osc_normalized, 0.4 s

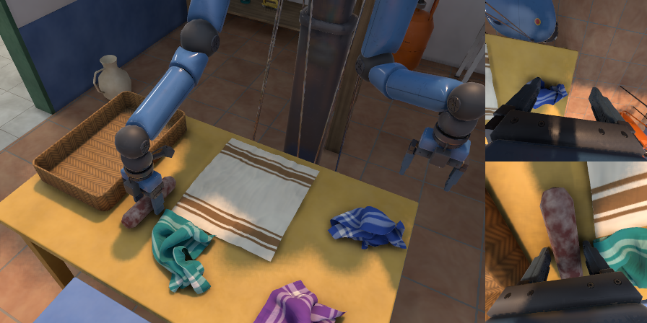R 596 -204 20, 0 0 -100, 7 100 0, 63. L 277 413 156, 0 0 -100, 0 100 0, 94. Base. Camera 1006 291 810, -61 -32 -72, -48 88 2

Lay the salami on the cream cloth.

[0.001, -0.002, -0.002, 0.000, 0.000, 0.000, -0.29, 0.000, 0.000, 0.000, 0.000, 0.000, 0.000, -1.00, 0.000, 0.000, 0.000]
